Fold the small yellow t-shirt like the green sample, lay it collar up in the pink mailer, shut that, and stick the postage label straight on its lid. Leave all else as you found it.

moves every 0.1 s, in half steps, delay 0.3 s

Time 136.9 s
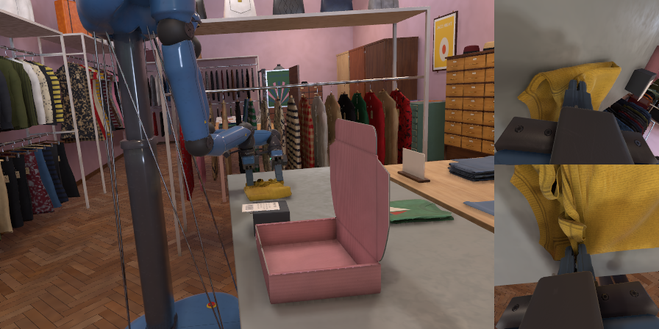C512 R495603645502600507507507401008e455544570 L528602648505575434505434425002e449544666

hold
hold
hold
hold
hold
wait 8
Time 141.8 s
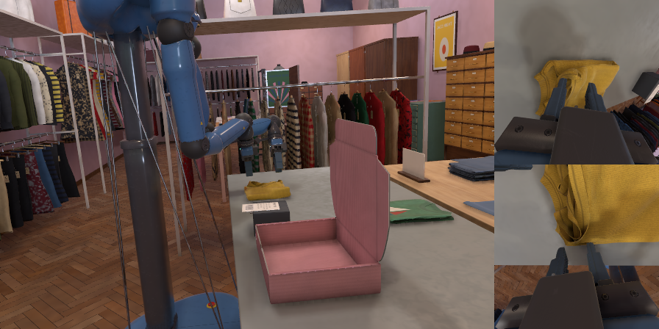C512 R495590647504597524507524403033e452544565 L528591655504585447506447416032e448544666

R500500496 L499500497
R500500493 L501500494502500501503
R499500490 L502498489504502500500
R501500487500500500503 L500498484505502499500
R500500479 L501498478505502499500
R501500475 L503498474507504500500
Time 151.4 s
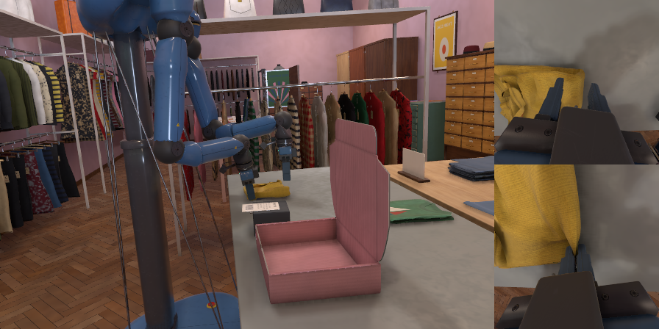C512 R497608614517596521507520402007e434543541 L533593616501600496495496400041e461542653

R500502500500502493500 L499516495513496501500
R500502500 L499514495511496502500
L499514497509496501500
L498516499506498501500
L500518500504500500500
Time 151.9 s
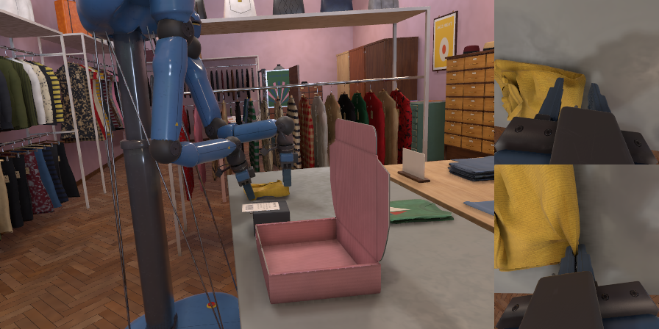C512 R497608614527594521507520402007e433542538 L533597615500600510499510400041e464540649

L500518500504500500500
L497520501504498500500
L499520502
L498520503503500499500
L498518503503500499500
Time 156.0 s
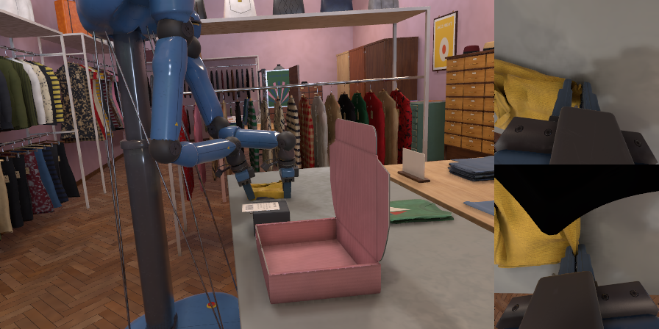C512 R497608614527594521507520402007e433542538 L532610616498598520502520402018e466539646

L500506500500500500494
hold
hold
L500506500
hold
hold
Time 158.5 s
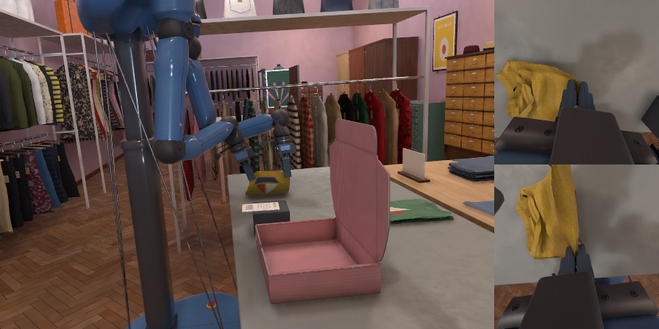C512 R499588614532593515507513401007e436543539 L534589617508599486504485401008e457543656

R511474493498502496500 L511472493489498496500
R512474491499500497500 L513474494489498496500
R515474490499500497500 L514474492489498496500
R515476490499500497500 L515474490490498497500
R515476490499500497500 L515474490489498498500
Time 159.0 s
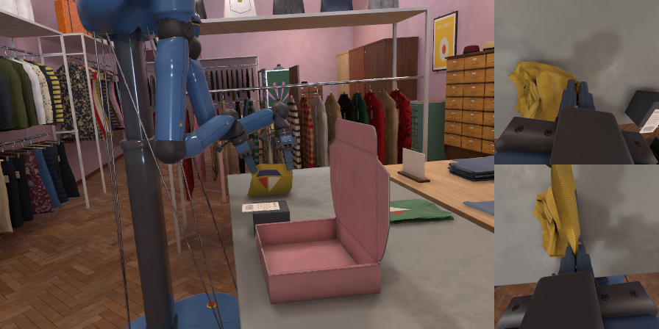C512 R501581613535593514507512401007e436543540 L537582615512596475505475403007e457543657

R515476490499502497500 L514476492489498498500
R515476490498502496500 L515478490490498497500
R515478490 L515478490490498497500
R515478490 L515478490492498498500
R513478489498500499500 L515478490492498498500
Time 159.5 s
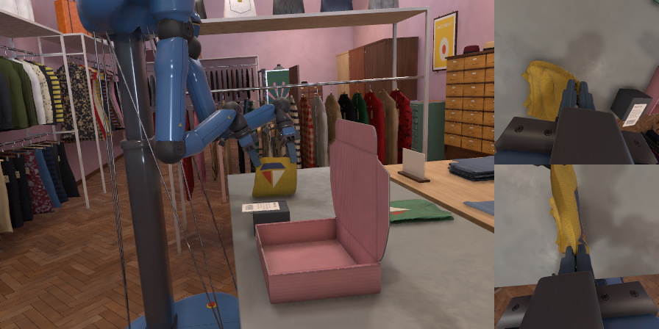C512 R506574610537592513507511401007e436543543 L541574613515593465506464407007e460542657

R516480488 L516480488492498498500
R517482487498500499500 L518480489494500499500
R520480486498500499500 L520480486494500499500
R521480484497500498500 L521480484492498498500
R522480483496500500500 L522480483492498498500
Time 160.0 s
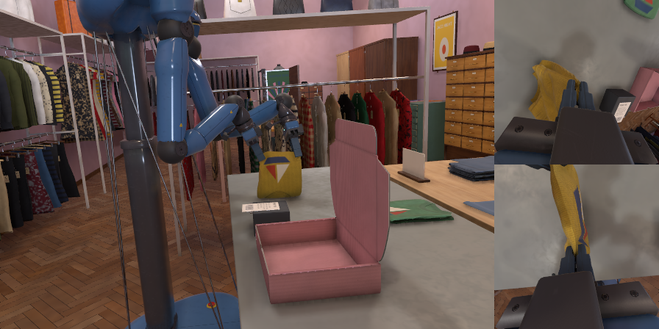C512 R510568607538592512507510401007e437544545 L545569610518590459506458410007e462542657

R522480483 L524480482492500498500
R524480482496500500500 L524480482494500499500
R525480480 L524480482494500499500
R525480480496500500500 L524480479492500498500
R524482479496500500500 L524482479
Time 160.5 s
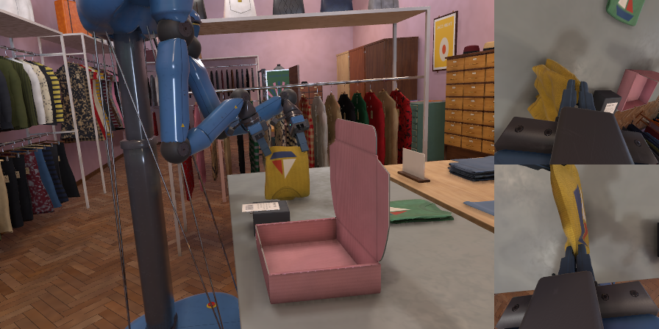C512 R516563603539592510507508401007e439544549 L551563606519586454506452413007e468540655

R524482482 L525482480494498499500
R523482481496502500500 L524482482494498499500
R523484481 L522484483494500499500
R522486483497500498500 L520486482495500497500
R518488485497500498500 L518486485497500498500
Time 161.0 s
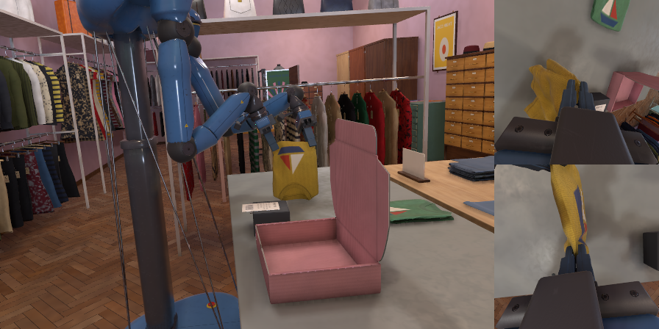C512 R523558598539592507508504400007e444545554 L558558600520584449506447416007e474537653

R515488486496500500500 L517488487496500500500
R513490489 L513490489
R512492491 L511494493
R508494493498500499500 L508494493498500499500
R505496496 L505494496
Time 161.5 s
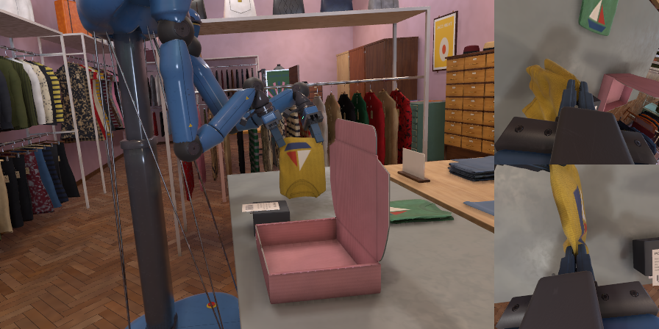C512 R528554593539592504507501400007e448545557 L564554596521581445505443418007e480534651

hold
hold
L500500500
hold
hold
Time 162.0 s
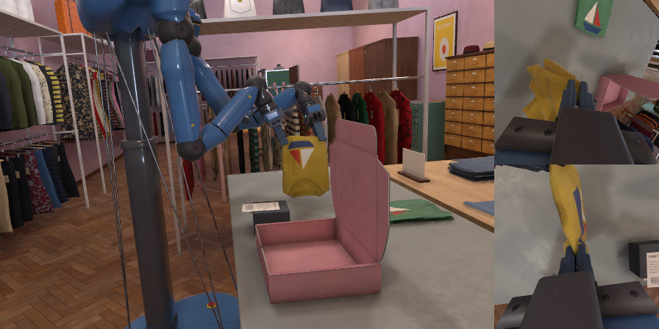C512 R530553591539592503507500400007e450545558 L566553594522580445505442419007e481533650

hold
hold
hold
hold
hold
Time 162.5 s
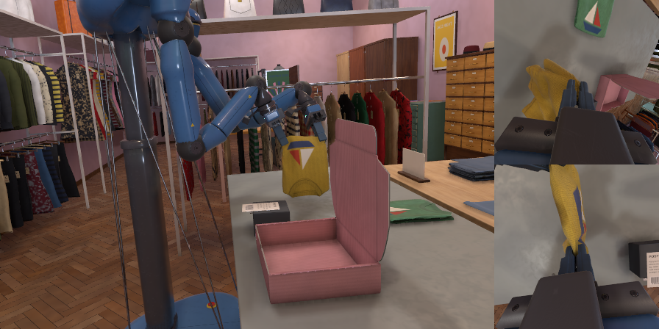C512 R530553591539592503507500400007e450545558 L566553594522580445505442419007e481533650

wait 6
R500496500 L500496500
R500486500e500486500 L500486500e499486502
R498470499e498468499 L500470500e497470501
R497456501e500458500 L498456499e500460500
R497446501e507458504 L498448499e503458499
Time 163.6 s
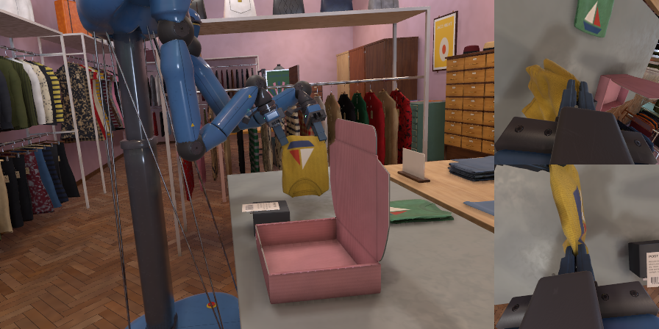C512 R530553591539592503507500400007e450545558 L566553594522580445505442418007e481533650

R500450500e505460503 L500450500e503458499
R500460500e500460500 L500458500e500460500
R500462500e498460499 L500462500e499462502
R500462500e498460499 L500464500e497462501
R500472500e493460496 L500472500e495462501
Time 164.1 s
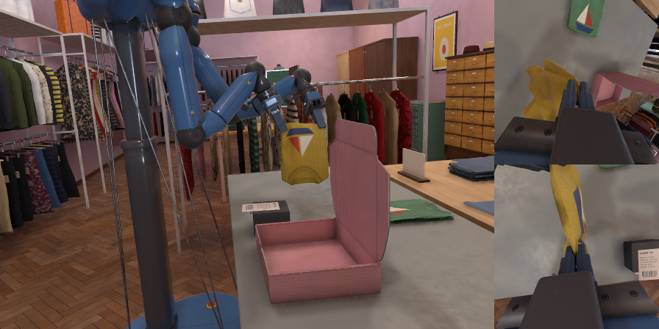C512 R530539591539592503507500400007e451533559 L565539594522580445505442419007e482521650

Re491476495
R498498499
hold
hold
hold
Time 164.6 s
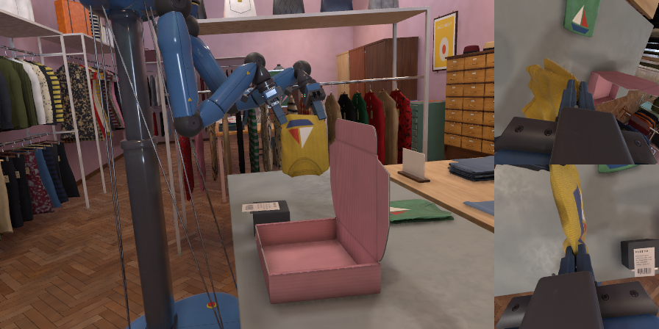C512 R530534591539592503507500400007e450525558 L565534594522580445505442418007e481513650

hold
hold
hold
hold
hold
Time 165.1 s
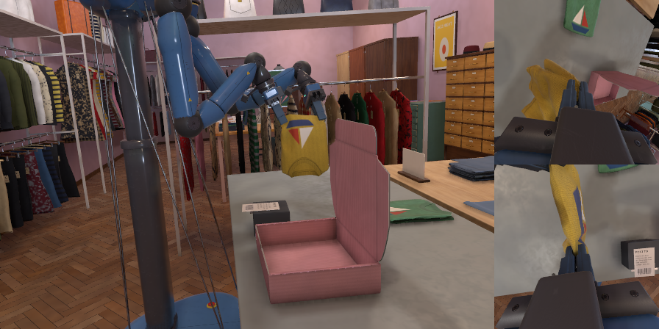C512 R530534591539592503507500400007e450525558 L566534594522580445505442418007e481514650

hold
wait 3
B498498500
B493492500
R498498499 L498498499 B487485500
B481479500
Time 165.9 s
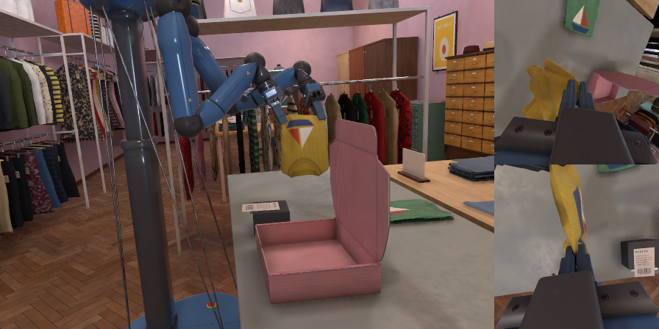C512 R530534591539592503507500400007e450525558 L566534594522580445505442418007e481514650

B476474500
B473469500
B470466500
B469465500
B470466501
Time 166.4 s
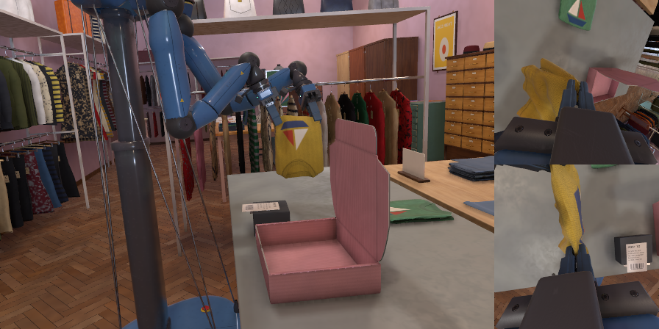C512 R524534583539592502507500400007e443525549 L559534586521580444506442419007e474514641

B472468501
B474471500
B477475500
B482480500
B488487500
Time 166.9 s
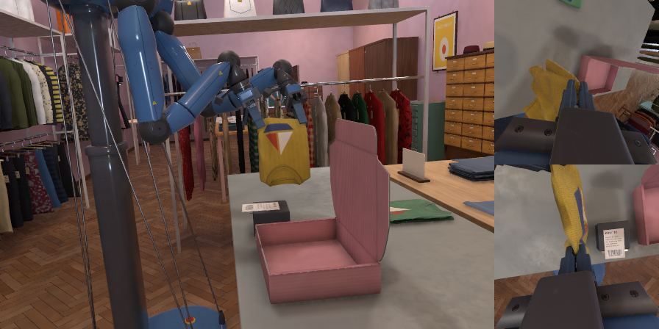C512 R508534562539592503507500400007e428525529 L543534565522580445505442418007e459514621

B495494500
B499497500
B501493500
B501485500
B500478500
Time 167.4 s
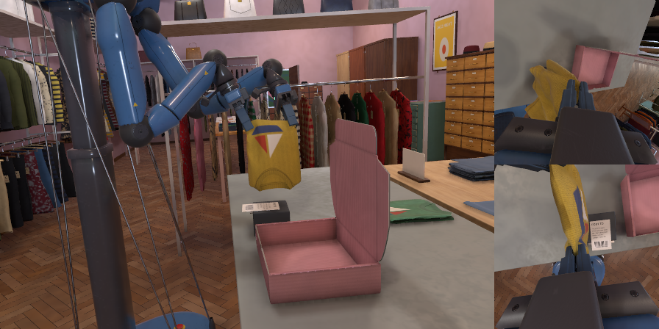C512 R499533551539592503507500400007e420525519 L535533554522581445505443418007e451514611

B499471500
B499465500
B500459500
B500455501
B500452501
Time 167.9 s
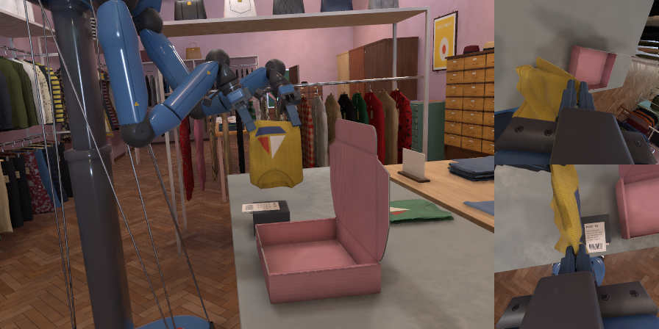C512 R501534542539592502507500400007e421525506 L537534545522580444506442419007e452514598

B500449501
B500446500
B500443500
B500442501
B500442501
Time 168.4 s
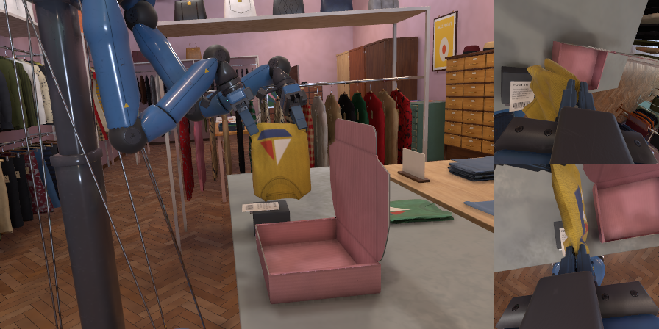C512 R503534519539592503507500400007e423525485 L538534522522580444506442419007e454514577

B500443501
B500445500
B500447500
B500451500
B500454501
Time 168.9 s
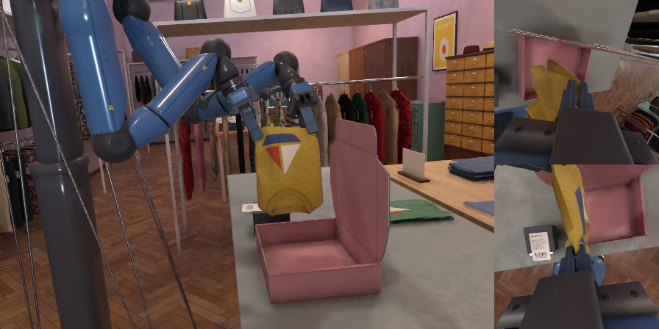C512 R505534486539592503508500400007e425525453 L541534490522580445506442418007e456514545

B500459501
B500464501
B500470500
B500476500
B500483500
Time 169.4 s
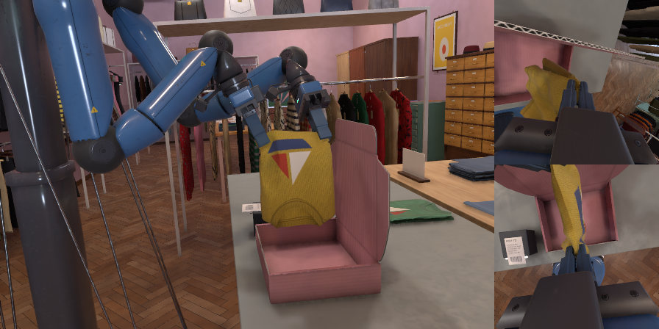C512 R508534460539592503508500400007e428525427 L543534463522580445506442418007e458514519

B500490500
hold
hold
hold
hold
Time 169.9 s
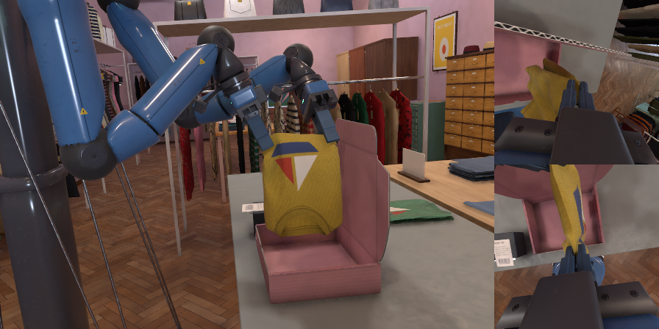C512 R509534448539592503508500400007e429525415 L544534451522581445506443418007e459514507

hold
hold
hold
hold
hold
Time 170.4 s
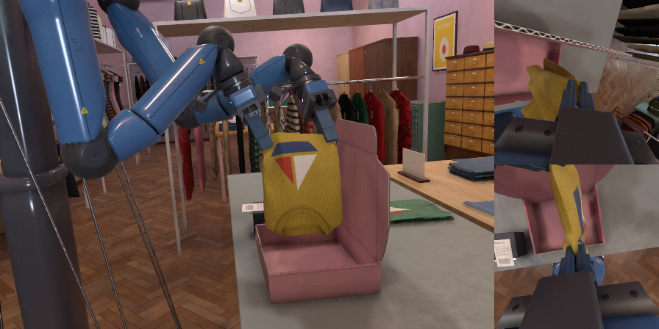C512 R509534449539592503508500400007e429525415 L544534453522580445506442419007e459514507

hold
hold
hold
hold
hold
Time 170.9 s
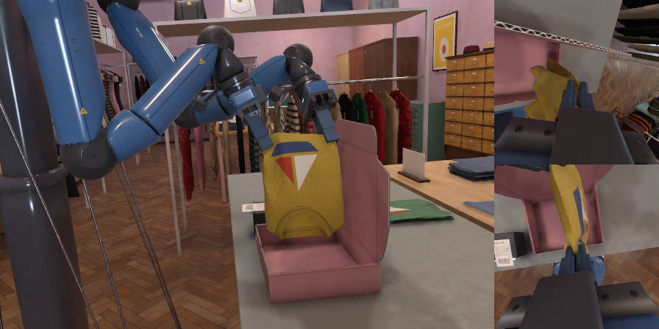C512 R509534449539592503508500400007e429525415 L544534452522580445506442419007e459514507

hold
hold
hold
hold
hold
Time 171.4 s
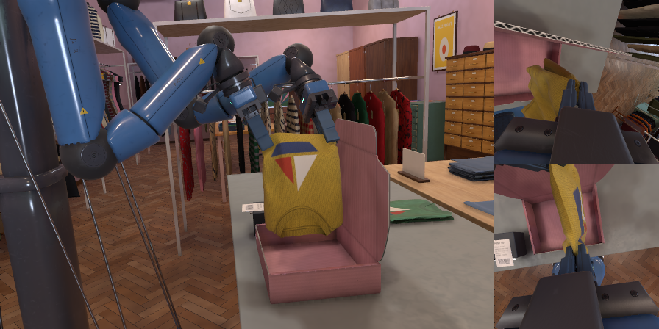C512 R509534449539592503508500400007e429525415 L544534452522580445506442419007e459514507

hold
hold
hold
hold
hold
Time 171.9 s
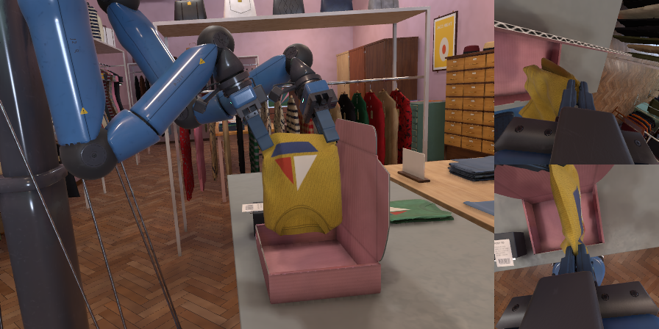C512 R509534449539592503508500400007e429525415 L544534452522580445506442419007e459514507

hold
hold
hold
hold
hold
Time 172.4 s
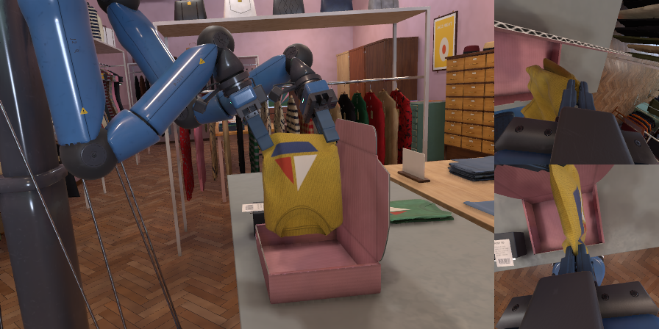C512 R509534449539592503508500400007e429525415 L544534452522580445506442419007e459514507

hold
hold
hold
hold
hold
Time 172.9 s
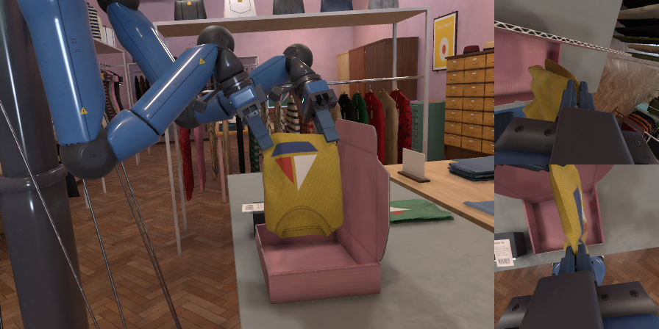C512 R509534449539592503508500400007e429525415 L544534452522580445506442419007e459514507

hold
hold
hold
hold
hold
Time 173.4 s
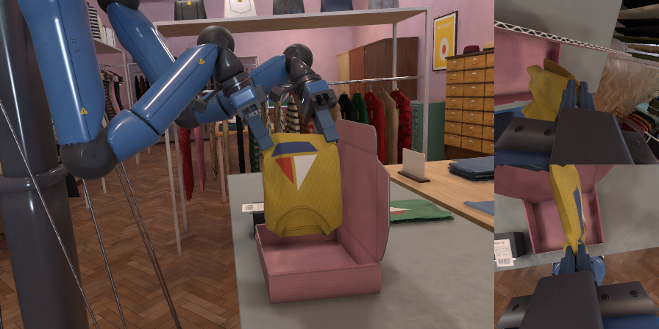C512 R509534449539592503508500400007e429525415 L544534452522580445506442419007e459514507

hold
hold
hold
hold
hold
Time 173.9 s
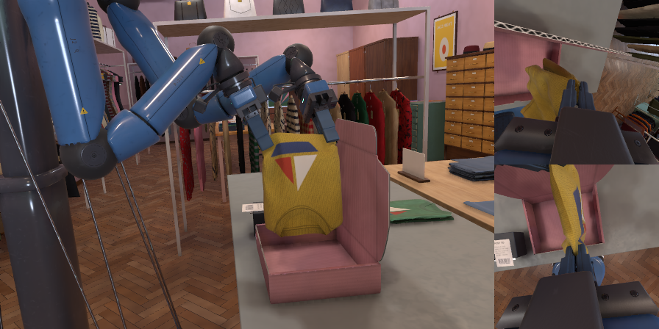C512 R509534449539592503508500400007e429525415 L544534452522580445506442419007e459514507

R501502498 L501502498
R502504497 L502504497
R502506492 L504506493
R503510490499500502500 L504508489502500501500
R506514490 L505512487
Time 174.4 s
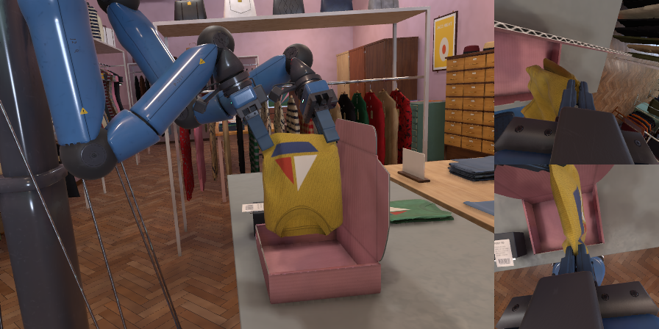C512 R509534449539592503508500400007e429525415 L544534452522580445506442419007e459514507

R508514486 L508516486
R506516485501500503500 L509516484501500498500
R506518485 L507516483503500499500
R507520483 L507518483
R507520483499500502500 L507520483502500501500
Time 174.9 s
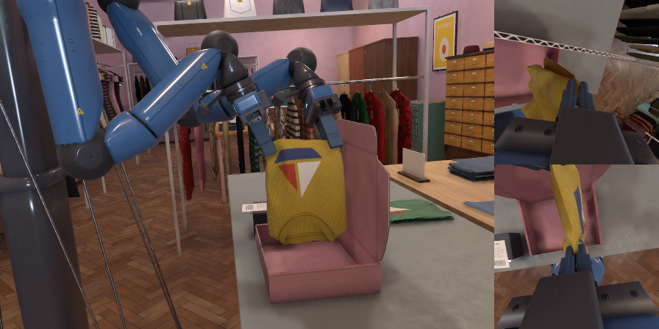C512 R510537446538592503508499400007e427525414 L546537449521581445506443418007e460513506

R505518484 L505520484
R504518486 L505518484503500499500
R503520488499500502500 L504518486
R504518486 L503518488
R504518486 L504520486
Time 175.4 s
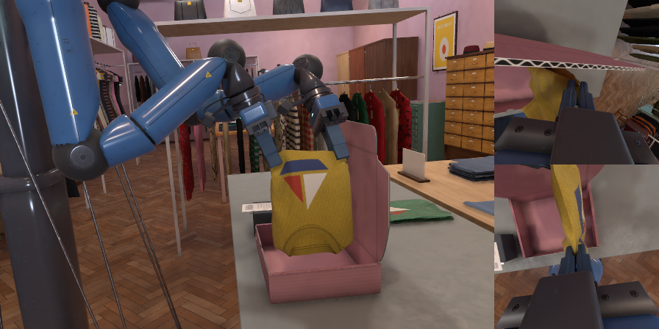C512 R512542442536593503508500400007e426525413 L548543444521582447507445417007e462511503

R501522487 L502520485503500499500
R502522485 L502522485
R502522485 L501522487502500501500
R501522487 L503522488
R500522488499500502500 L502522489
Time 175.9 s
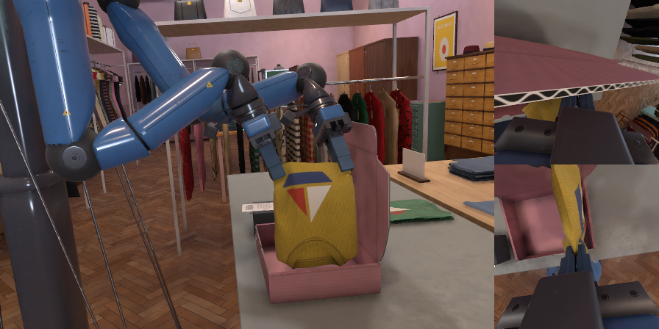C512 R513548438535594502508500400007e423525412 L549548440522583449506446416007e463510501

R502520489 L502520489503500499500
R502518492 L501518491
R501518494 L501518494
R499518495501502503500 L500518496
R499518495 L499516495
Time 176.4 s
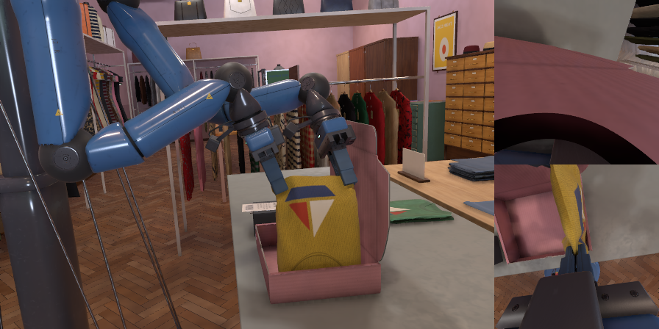C512 R514555434534594502508499400007e421525412 L549555437521584451506448415007e464509499

R500516496 L498516496502500501500
R499514497 L499516497
R499512497 L502514497
R501510498499500502500 L499510497501500498500
R500506500 L498504499
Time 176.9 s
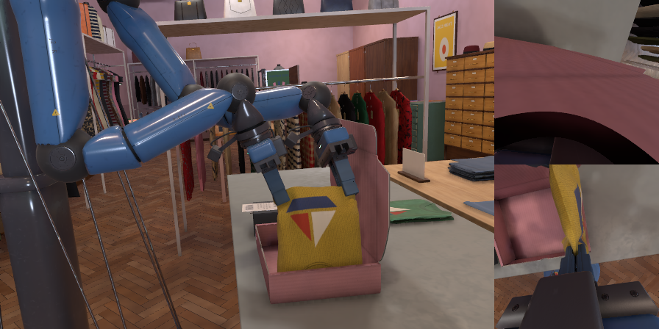C512 R514560433533594502507500400007e420525411 L549560435521585451506449414007e465508498

L500502500
R498500499
hold
hold
hold
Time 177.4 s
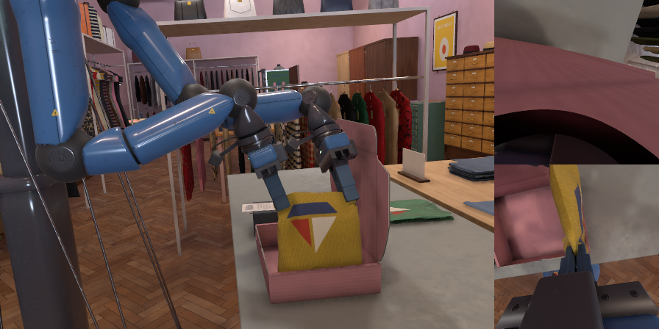C512 R514562432532595502507500400007e420525412 L549562435521585452506450414007e465508498

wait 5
R500500504 L500500504
R499500509 L499500509
R498500515500498500500 L499500513
R500502521 L498502520
R499504525 L498504524501498503500
R498504527 L498504527
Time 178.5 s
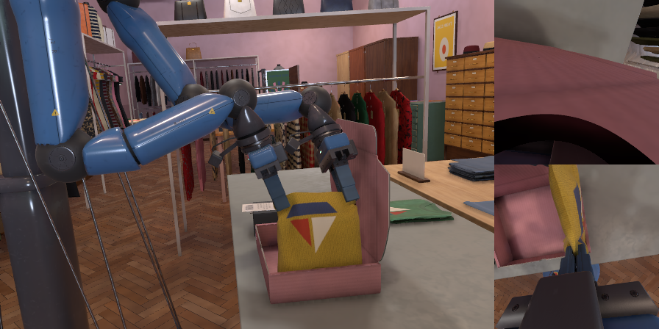C512 R514562433532595502507500400007e420525411 L550562436521585452506450414007e465508498

R497504526 L498504527
R497504526 L498504527
R498504524 L499504525
R498506524 L498506524
R498506524 L498508524503500499500
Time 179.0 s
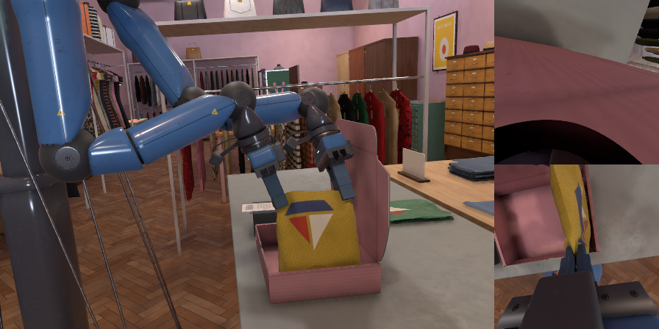C512 R514564440532595502508500400007e422525411 L549563443521585452507450414007e463511502

R499508525499500502500 L498508524
R500510523497500501500 L498510524
R498510524 L498512524
R498510524497500501500 L499512522502500501500
R498512524 L499512522
